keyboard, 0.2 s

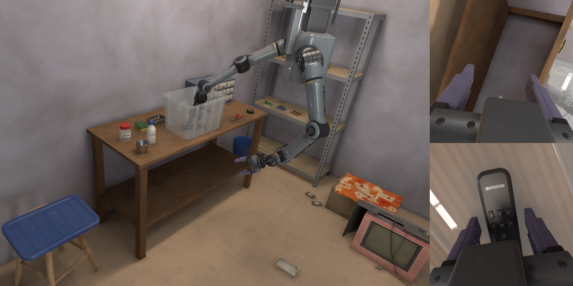R -52 894 1909, -20 97 -11, -48 0 88, 68. L 270 985 1587, -85 47 25, -45 -88 14, 80. Base. Camera 1675, 6 47 88, 99 -12 0

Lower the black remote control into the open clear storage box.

R> r1
